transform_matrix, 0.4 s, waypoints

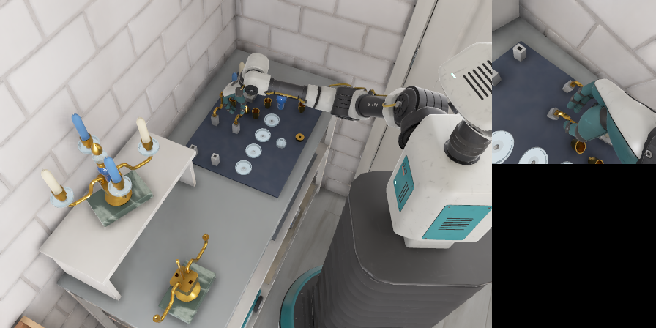R 471 -539 111, -16 12 -98, 90 -40 -19, 22, tips 15 28 124, 23 66 125, 6 66 125, -10 40 66, -21 40 59. Base. Camera 398 518 1272, 2 -58 -82, -100 -3 -1
matrix: 0.410 0.898 -0.158 0.471 0.911 -0.395 0.118 -0.539 0.043 -0.192 -0.980 0.111; gripper: 0.022; thumb: 0.015 0.028 0.124; index: 0.023 0.066 0.125; middle: 0.006 0.066 0.125; ring: -0.010 0.040 0.066; little: -0.021 0.040 0.059
base: 0.000 0.000 0.000

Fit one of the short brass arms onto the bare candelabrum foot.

matrix: 0.427 0.887 -0.174 0.471 0.903 -0.410 0.124 -0.537 0.039 -0.211 -0.977 0.078; gripper: 0.023
base: 0.000 0.000 -0.001
